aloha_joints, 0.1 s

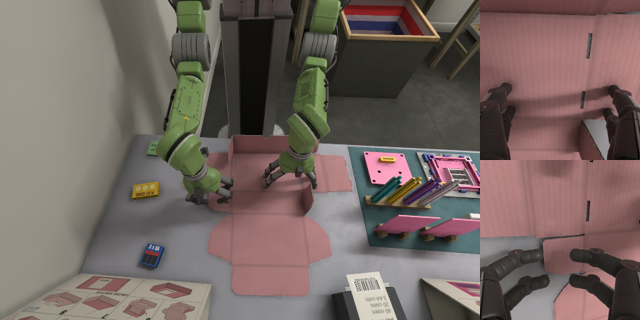R joints 1 16 27 50 154 113 55, 577 -160 27, 1 19 -98, 5 98 19, 31, tips 19 -28 131, 18 20 129, -18 19 129, -18 -22 129. L joints -16 14 14 70 138 121 61, 523 72 15, 1 0 -100, 6 100 0, 126, tips 19 74 147, 18 -74 146, -18 -74 147, -18 73 147. Torso joints 745. Base. Camera 864 -87 661, -55 1 -84, 3 100 -1
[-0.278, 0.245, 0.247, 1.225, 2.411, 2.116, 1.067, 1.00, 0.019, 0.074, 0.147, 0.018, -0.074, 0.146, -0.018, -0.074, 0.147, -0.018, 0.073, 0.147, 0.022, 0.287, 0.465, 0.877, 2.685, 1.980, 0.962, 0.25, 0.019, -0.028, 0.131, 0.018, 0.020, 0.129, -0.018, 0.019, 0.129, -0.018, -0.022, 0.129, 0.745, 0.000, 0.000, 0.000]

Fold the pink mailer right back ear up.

[-0.272, 0.252, 0.222, 1.208, 2.445, 2.070, 1.089, 0.93, 0.018, 0.064, 0.150, 0.018, -0.069, 0.149, -0.018, -0.071, 0.148, -0.018, 0.069, 0.149, 0.025, 0.318, 0.412, 0.845, 2.721, 1.909, 0.986, 0.31, 0.019, -0.027, 0.131, 0.018, 0.028, 0.131, -0.018, 0.028, 0.131, -0.018, -0.028, 0.131, 0.744, 0.000, 0.000, 0.000]
